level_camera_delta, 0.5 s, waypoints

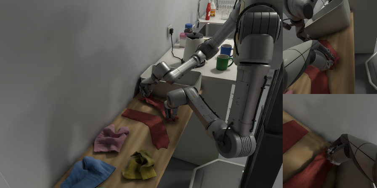R -15 783 1195, 0 100 0, -89 0 45, 0, tips 18 49 131, 27 61 135, 6 59 134, -11 56 131. L 126 782 959, 0 100 0, 15 0 -99, 0, tips 18 -49 132, 28 -59 136, 6 -58 135, -11 -53 131. Camera 818, -3 54 84, 100 6 0

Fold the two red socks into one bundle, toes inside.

R494464489t502525487i494481492m500492497r500499500 L494464492t503474487i493520491m500510496r500502500
